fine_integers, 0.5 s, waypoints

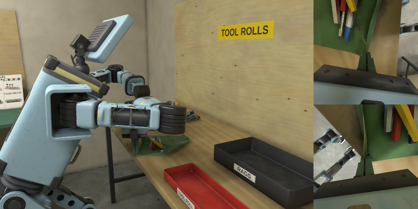R 331 -100 17, 0 1 -100, 91 -42 0, 2. L 437 89 47, -1 0 -100, -91 42 1, 2. Base. Camera 11 -1136 501, 37 90 -24, 92 -39 -2
33143,-10049,1672,-26430,-16807,-125,181,43665,8909,4662,16815,-26425,-69,192,0,0,0

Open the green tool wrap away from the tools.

33059,-10106,1729,-26464,-16855,-165,1669,43685,8884,4570,16851,-26354,13,0,-7,18,1
